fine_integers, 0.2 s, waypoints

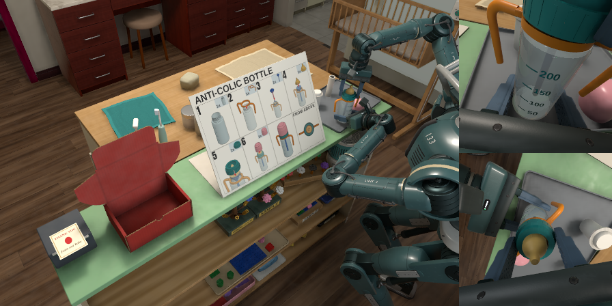R 431 -163 133, 1 0 -100, 96 27 1, 54. L 435 -166 28, 83 -41 -38, -44 -90 1, 52. Base. Camera 210 1079 928, 38 -62 -69, -85 -53 0
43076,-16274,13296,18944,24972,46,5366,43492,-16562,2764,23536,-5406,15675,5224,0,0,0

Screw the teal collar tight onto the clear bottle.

43084,-16220,13194,22314,22041,126,5154,43475,-16587,2755,23569,-5449,15686,4246,4,16,0
